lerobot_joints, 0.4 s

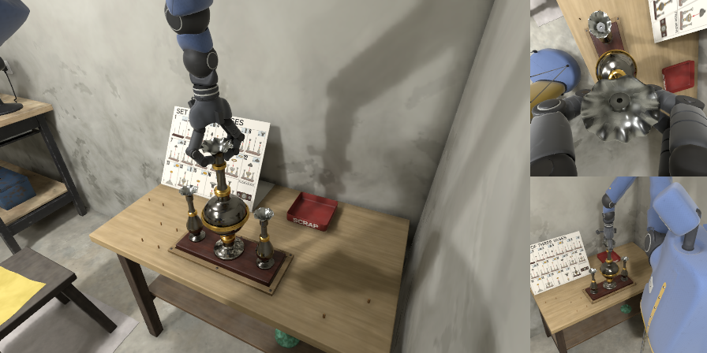R joints 10 137 -57 134 -33 8 -164, 273 -701 1090, 0 -5 -100, 7 -100 5, 21, tips 0 -23 158, 15 21 159, -15 20 159. Torso joints 807. Base. Camera -375 -378 1493, 67 -50 -54, -61 -79 -2
{"j1.pos": 10.3, "j2.pos": 136.5, "j3.pos": -57.0, "j4.pos": 133.6, "j5.pos": -33.2, "j6.pos": 8.3, "j7.pos": -163.5, "grip.pos": 14, "thumb_x.pos": 0.0, "thumb_y.pos": -23.4, "thumb_z.pos": 157.6, "index_x.pos": 15.2, "index_y.pos": 20.7, "index_z.pos": 159.0, "middle_x.pos": -15.2, "middle_y.pos": 20.5, "middle_z.pos": 159.1, "t1.pos": 807.4, "forward.pos": 0.0, "left.pos": 0.0, "turn_left.pos": 0.0}

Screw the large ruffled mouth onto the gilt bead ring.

{"j1.pos": 11.3, "j2.pos": 134.8, "j3.pos": -55.2, "j4.pos": 132.7, "j5.pos": -37.4, "j6.pos": 9.9, "j7.pos": -123.9, "grip.pos": 4, "thumb_x.pos": 0.0, "thumb_y.pos": -17.7, "thumb_z.pos": 155.2, "index_x.pos": 15.2, "index_y.pos": 15.0, "index_z.pos": 156.8, "middle_x.pos": -15.2, "middle_y.pos": 15.4, "middle_z.pos": 157.1, "t1.pos": 807.2, "forward.pos": 0.0, "left.pos": 0.0, "turn_left.pos": 0.0}
